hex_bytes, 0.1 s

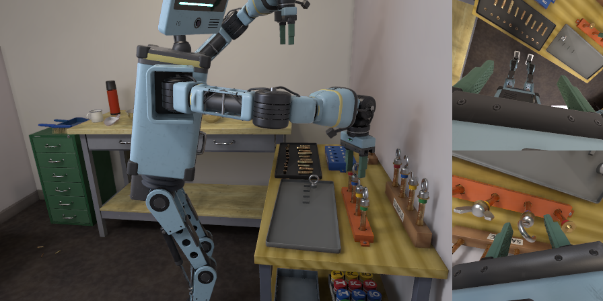R 391 423 1002, 0 100 -1, -26 1 96, 54. L 239 22 1393, 1 100 0, 10 0 -99, 110. Base. Camera 558, -2 31 95, 100 6 0

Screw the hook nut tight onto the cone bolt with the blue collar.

800800800800800800DED800800800800800800000800800800
